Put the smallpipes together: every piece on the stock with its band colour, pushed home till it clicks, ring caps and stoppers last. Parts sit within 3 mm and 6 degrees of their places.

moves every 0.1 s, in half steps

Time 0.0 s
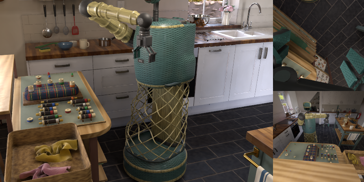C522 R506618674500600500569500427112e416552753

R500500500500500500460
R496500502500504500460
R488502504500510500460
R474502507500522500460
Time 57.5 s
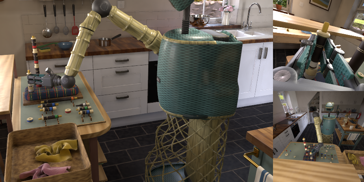C522 R337647673402499520520500598019e443547704

R499524497
hold
R499522497
R499510497499498497500
R499498497
R499496497
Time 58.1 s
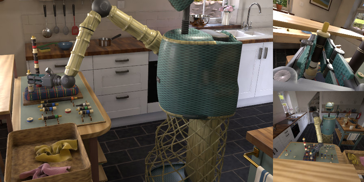C522 R337647673402500520520500598019e443546705

R499496497500500500500
hold
hold
R501500498
hold
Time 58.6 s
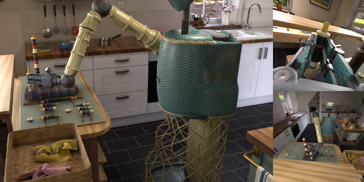C522 R337647673402500520520500598019e443546705

hold
hold
R500500500
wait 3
R501500498500500500513
hold
hold
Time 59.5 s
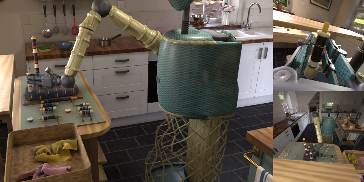C522 R337647673402500520520500598033e443546705

hold
hold
hold
R514496497500500500505
R533492493499498497500
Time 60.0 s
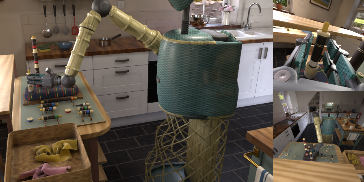C522 R338646673402500520520500598032e444546705

R551482488501496484500
R562474486501494469500e551426529
R568476485502490461500e560418540
R567486482504488454500e561424545
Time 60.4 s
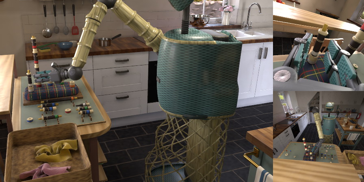C522 R351642670403519515514495599037e453532710

R566494479503488452500e560432540
R570498477504488450500
R573500476504488450500
R573504476503488452500
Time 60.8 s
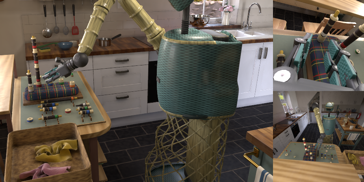C522 R366642665415552508502489599037e466519717

R570506477501488451500
R569508476501488451500e529476529
R570508474503488452500e492500571
R569510476503488452500e467520591
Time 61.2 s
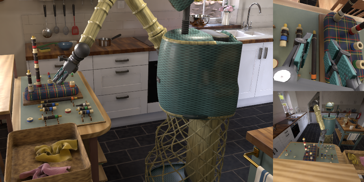C522 R382643660438578502489489599037e472514724

R569512478501488451500
R570514477501488451500
R574516475503486452500
R576522476503486452500
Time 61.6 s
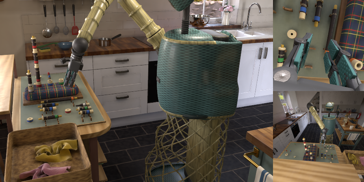C522 R398646654469595500477493597037e462522741

R579538475503488452500
R580556473501490458500
R566564476501494472500
R546560485500498486500
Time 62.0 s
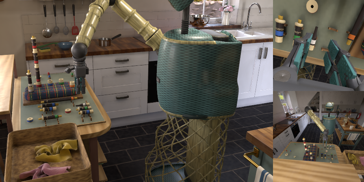C522 R414657649497600500468499595037e451534743

R527542492
R514524497499500497500
hold
hold
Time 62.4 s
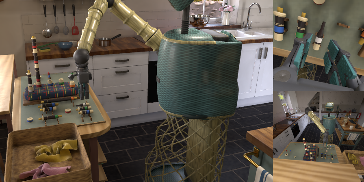C522 R418663648500600500468500595037e448536741

R500500500
hold
R500504500
R501516498501500503500
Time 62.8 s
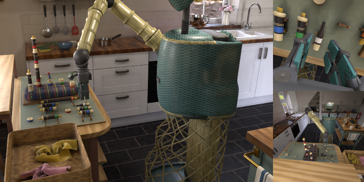C522 R418664648500600500468500595037e448536741

R501532498
R501542498499500502500
R500544500499500502500
R500534500
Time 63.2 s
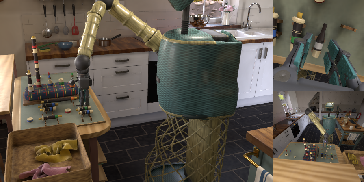C522 R418673648498600500468500595037e446539738

R501524498
R501512498
hold
hold
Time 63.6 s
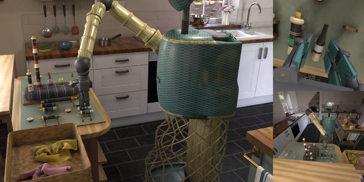C522 R418676648498600500468500595037e444540736

hold
R500500500500500500462
R500500500
hold
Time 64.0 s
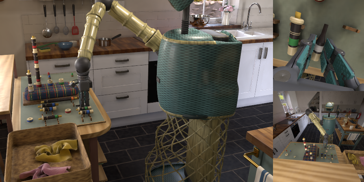C522 R418676648498600499468500595017e444540736

hold
hold
hold
R500482500
R498458499501500503500e521474509
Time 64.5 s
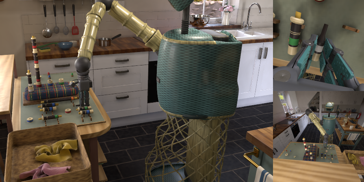C522 R418674648498600500468500595017e445540737

R492428502498500513500e543448514
R481404504496502524500e564428518
R466396511493506536500e583414512
R451406516492506545500e596408492
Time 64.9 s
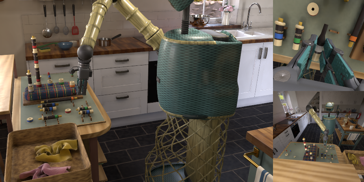C522 R413655649481598496470498596017e458525740

R439422520491506549500
R430436523490508551500
R425448527491508547500
R429460528491506542500
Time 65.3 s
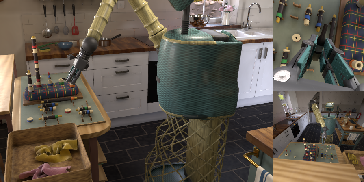C522 R398640654447584492477495597017e478509731

R429466528492504541500e529482467
R432470527494504539500e474516536
R427470531494506539500e444536574
R414464537489506546500e436548575
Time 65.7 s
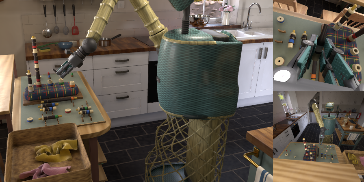C522 R383632661425565490482494598017e477510735

R408458535488506552500
R407458532489506553500
R403462534489508553500e434560538
R396470534490508551500e431564522
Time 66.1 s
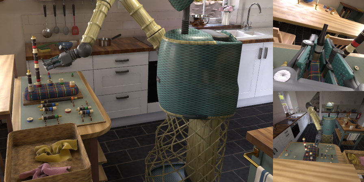C522 R362623669406532491489497599017e463521747

R399480527491506547500e431568507
R410496513493504536500e437564494
R428508503496504524500e447556486
R450512500497502515500e462540485
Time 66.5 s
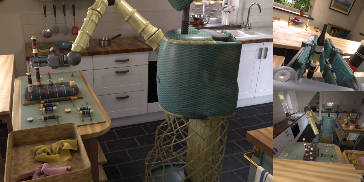C522 R343621673400506493493499600017e451534747

R467512500499500509500
R479508498499500504500
R488506500
R496504499499500502500
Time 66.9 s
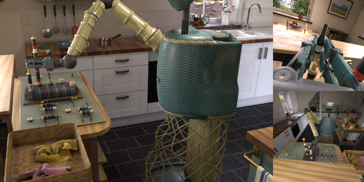C522 R337623673400501493493500600017e447538745

hold
R501500498
hold
hold
R501502503
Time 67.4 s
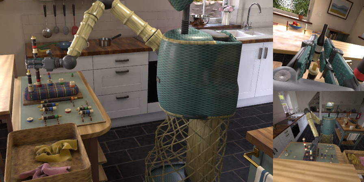C522 R337623673400501493493500600017e447539745

R503504507502500501500
R503508507
R501510506
R501512503
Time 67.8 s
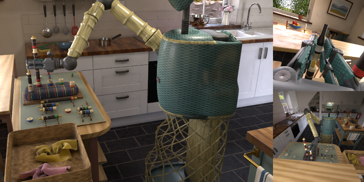C522 R337625674400500493493499600017e446540746

R500516500
R500518500
R500518500
R501520498
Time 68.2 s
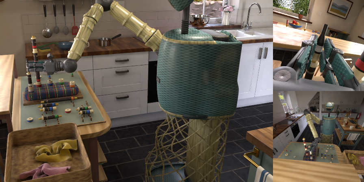C522 R337628674400500493493499600017e444542745

R501522498e492510487
R500526500501500498500
R500528500501500496500
R500524500
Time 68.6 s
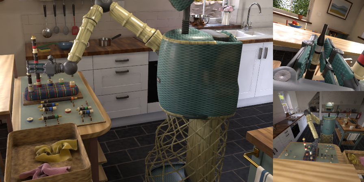C522 R337631674400499494494499600017e443544744

hold
hold
R500510500501500496500
R500498500
R500496500501500498500
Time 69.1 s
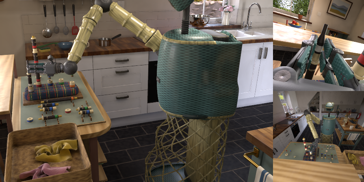C522 R337630674400500494494499600017e443543744

hold
hold
R501496498500500500513
hold
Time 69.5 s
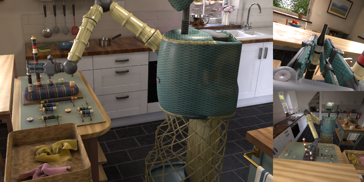C522 R337630674400500494494499600021e443543744

hold
hold
hold
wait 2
R519500500501500498510
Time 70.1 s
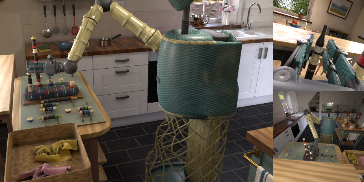C522 R338630674400500494494499600030e443543744

R536502500502500494500
R550508492503500481500e526466498
R555518481507502464500
R546524473510500456500
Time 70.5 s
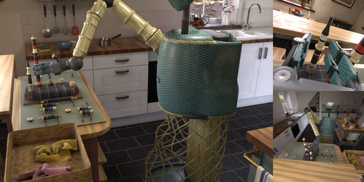C522 R349633672402519494494496600040e449536744

R533528469510496452500
R523532469508494448500
R521532468508494448500e539454449
R520526470507494452500
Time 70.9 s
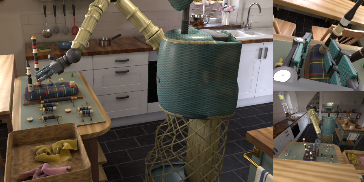C522 R354640665416554493487494599040e456527737

R517524470507494457500
R514524476505494463500
R510520481505496467500e516488451
R510518481505496467500e485516509
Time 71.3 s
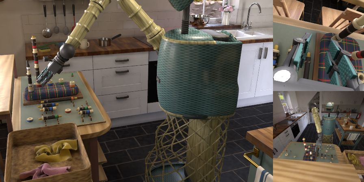C522 R357644659434575492481494598040e462521723

R513520477505496467500e455540554
R512526479505494463500e438560569
R515532474508492455500
R520536465509492451500
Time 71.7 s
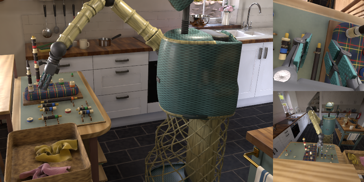C522 R359650654456589493476495597040e450533735

R521540464508492448500
R519544467509492451500
R517546470508494459500
R516540475506496468500
